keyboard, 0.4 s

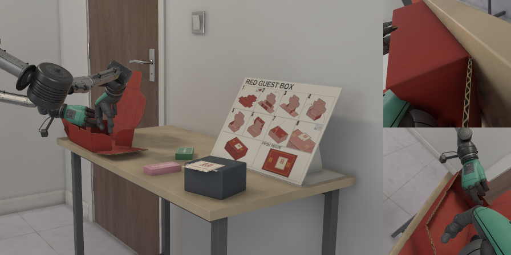R -285 310 1659, 6 100 6, -59 -2 81, 44, tips 15 16 124, 21 66 123, 9 84 126, -10 40 66, -21 39 60. L -352 346 1908, 77 33 55, -58 -1 81, 0, tips 14 -40 124, 17 -52 126, 6 -52 124, -10 -43 56, -22 -41 51. Base. Camera 1146, 0 18 98, 100 -1 0

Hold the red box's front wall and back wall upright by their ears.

R> z2 index 1 4 1 middle -1 -2 1 L> r2
